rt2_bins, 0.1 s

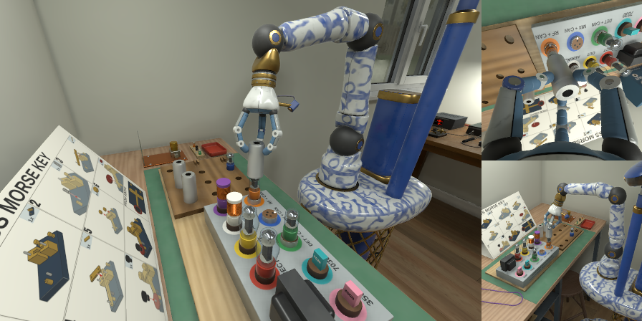R 465 80 221, 18 24 -96, 57 77 30, 37, tips 0 -22 144, 24 14 145, -25 15 145. Base. Camera 704 531 434, -36 -83 -44, -92 39 1

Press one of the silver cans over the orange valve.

0 128 128 119 128 128 128 216 128 128 128 128 128 128 128 128 128 128 128 128
